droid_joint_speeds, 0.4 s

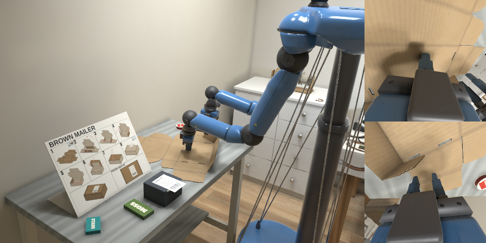R joints -12 11 97 0 -106 -78, 495 -128 857, 4 0 -100, 100 0 4, 35. L joints -11 13 83 19 -83 22, 539 49 816, 15 -36 -92, 16 -91 38, 0. Torso joints 703. Base. Camera -23 1485 1590, 36 -85 -38, -92 -40 3

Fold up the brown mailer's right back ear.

[0.12, 0.52, -0.79, 0.00, 0.21, 1.72, 1.00, 0.00, 0.00, 0.01, 0.00, 0.00, 0.00, 1.00, 0.000, 0.000, 0.000, 0.000]
